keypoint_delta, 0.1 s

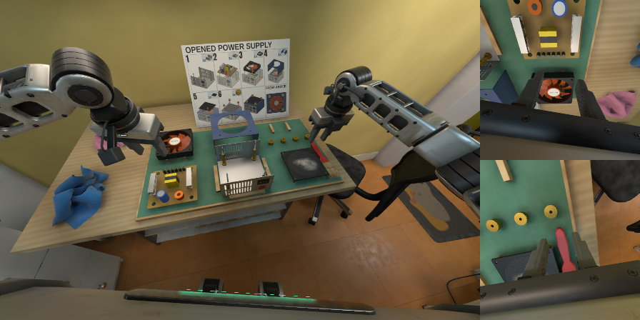R 278 398 420, -2 100 8, 98 0 19, 37. L -230 308 278, -5 97 24, -100 -6 4, 51. Base. Head 3 51. Camera 459, 0 78 63, 100 0 0

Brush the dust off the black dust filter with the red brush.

R500512500500501499500501500 L500500500 E500500
